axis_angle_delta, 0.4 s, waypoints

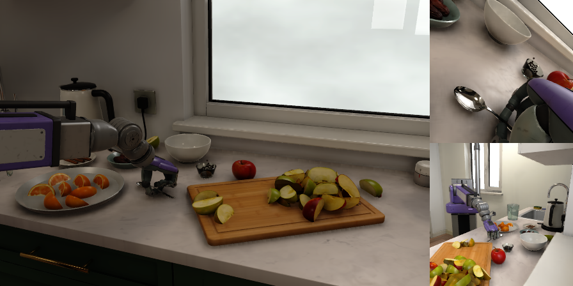R 604 306 -5, -1 0 -100, 85 52 -1, 0, tips 17 38 103, 19 56 103, 7 34 78, -8 30 71, -17 31 63. Camera 446 -675 470, 29 90 -32, 95 -31 0

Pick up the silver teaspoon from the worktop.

position: 0.0 0.0 1.3; thumb: 0.1 0.3 -0.2; index: 0.1 -0.4 -0.2; middle: 0.0 -0.2 -0.6; ring: 0.0 -0.1 -0.6; little: 0.1 0.0 -0.4
